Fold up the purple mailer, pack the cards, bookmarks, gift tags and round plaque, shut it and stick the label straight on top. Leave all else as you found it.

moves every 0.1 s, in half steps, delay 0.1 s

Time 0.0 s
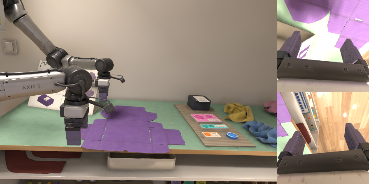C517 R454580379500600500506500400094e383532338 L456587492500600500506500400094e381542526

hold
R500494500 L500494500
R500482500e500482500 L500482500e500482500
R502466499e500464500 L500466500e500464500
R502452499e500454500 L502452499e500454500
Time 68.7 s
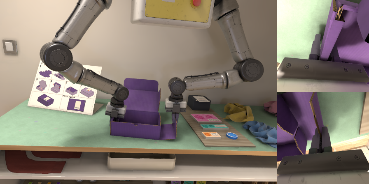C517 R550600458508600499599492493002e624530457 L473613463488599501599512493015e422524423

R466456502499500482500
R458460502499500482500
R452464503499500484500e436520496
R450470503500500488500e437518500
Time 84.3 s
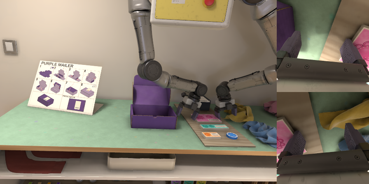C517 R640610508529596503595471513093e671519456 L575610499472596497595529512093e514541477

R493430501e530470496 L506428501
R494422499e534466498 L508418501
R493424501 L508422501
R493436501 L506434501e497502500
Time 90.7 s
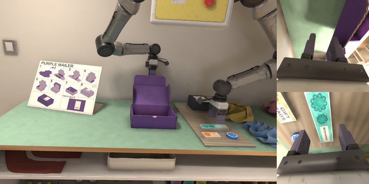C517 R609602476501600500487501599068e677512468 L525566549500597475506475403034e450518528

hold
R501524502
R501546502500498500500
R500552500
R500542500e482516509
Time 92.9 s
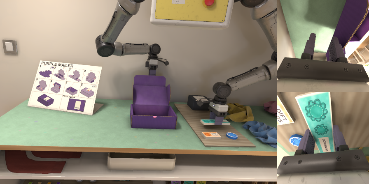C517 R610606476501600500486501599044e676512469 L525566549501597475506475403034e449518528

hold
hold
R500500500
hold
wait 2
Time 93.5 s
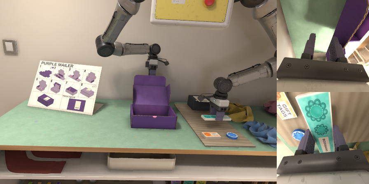C517 R610599476501600500486501599044e678510468 L525566549501597475506475403034e450518528

R477480503
R451462509
R418456516e460532537
R400462519500502500500e438546547
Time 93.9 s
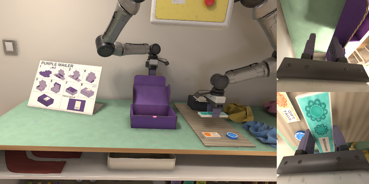C517 R603594478501600500486501599044e676512470 L525566549501597475506475403034e450518528

R387478521
R381494521498502501500
R379500522500504500500
R379500522500504500500
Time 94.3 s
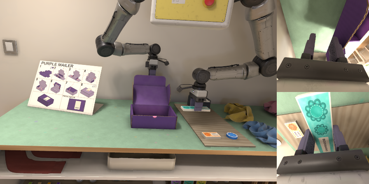C517 R578590482501600499488501599044e660523479 L525566549500597475506475403034e450518528

R382500522
R382502522500504500500e387534529
R379502522e385526525
R379500522501504502500e385520520
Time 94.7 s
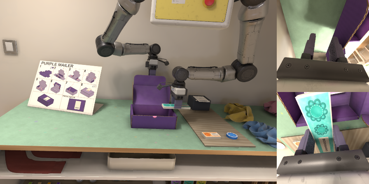C517 R553590487502600499491501600044e636533486 L525566549500597475506475403034e450518528

R381500521
R388506523500502500500
R411532517500502500500
R443562509
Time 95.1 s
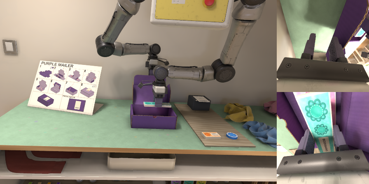C517 R528592492502600499493501600044e611536489 L525566549500597475506475403034e450518528

R477576503
R496574501
R503564500 L500500500
R503550498501500502512
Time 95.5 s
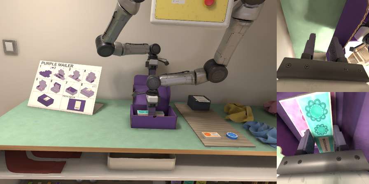C517 R523605493502600499493501600044e600537486 L525566549500597475506475403034e450518528

R502528499
R503510500
hold
R500496500
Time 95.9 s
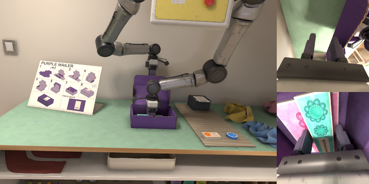C517 R523612492501600500493500600056e598537484 L525566549501597475506475403034e449518527

R500472500
R500444500
R502414499e524494524
R509402495499504498538
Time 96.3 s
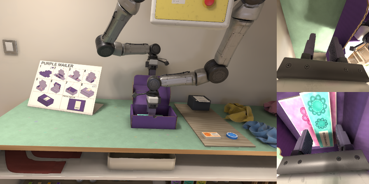C517 R523604492501600500493500600056e601537485 L525566549501597475506475403034e449518527

R541426480499524498500
R573460460500546500500
R596486447500556500500
R603496443502560499500
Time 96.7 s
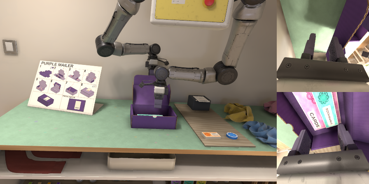C517 R531591488501600500510500599064e612538484 L524566549501597475506475403034e449518527

R603500443502562499500
R603500443499562498500e599492416
R603500443499560498500e596482415
R603500446502560499500e594474412
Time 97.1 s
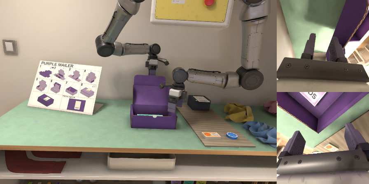C517 R555590475501600499557500582094e633539466 L525566549501597475506475403034e449518528

R602500442502560499500e591466409
R602498445502560499500e589456413
R602498445502560499500
R600504446500558500500
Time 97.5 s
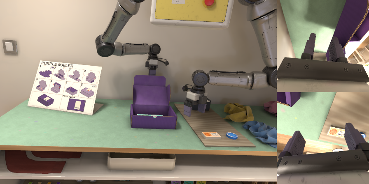C517 R574590464501600499584499554094e653531447 L525566549501597475506475403034e449518527

R588522450500552500500
R573542460502544499500
R544558475502526499500
R520560489500510500500e498502501
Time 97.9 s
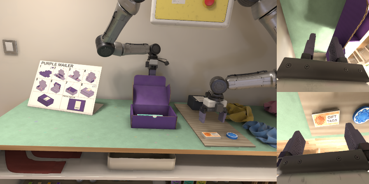C517 R595596453501600500599499515094e666520432 L525566549501597475506475403034e449518527

R504538499
hold
hold
hold
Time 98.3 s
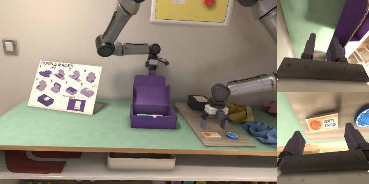C517 R596602452501600500599499513094e666520432 L525566549500597475506475403034e449518528

R500524500
R502546499
R500550500
R502542499500498500500
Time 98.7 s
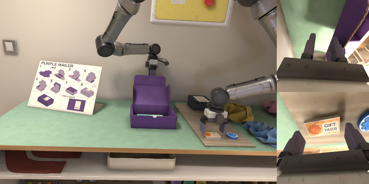C517 R596607452501600499599499513094e664522433 L525566549500597475506475403034e449518528

R502524499
R500508500
hold
R501500502500500500460
R500500500500500500460
R500500500500500500460
